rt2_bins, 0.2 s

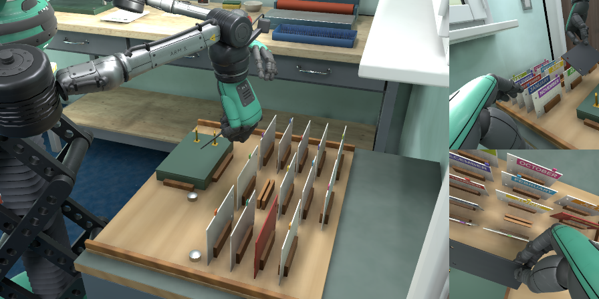R 493 -217 173, -38 49 -79, 64 -48 -60, 0, tips 15 41 124, 24 53 126, 6 54 125, -10 43 56, -22 42 51. L 573 129 137, -14 -61 -78, -55 71 -45, 96, tips 15 12 123, 21 -106 124, 4 -106 125, -13 -107 122, -28 -104 102. Base. Camera 446 -974 580, 5 86 -52, 100 -6 0

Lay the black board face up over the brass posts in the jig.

0 116 142 120 139 167 124 255 128 128 128 128 128 128 128 128 128 128 128 128 128 128 128 128 128 128 128 128 128 0 128 128 128 128 128 128 128 128 128 128 128 128 128 128 128 128 128 128
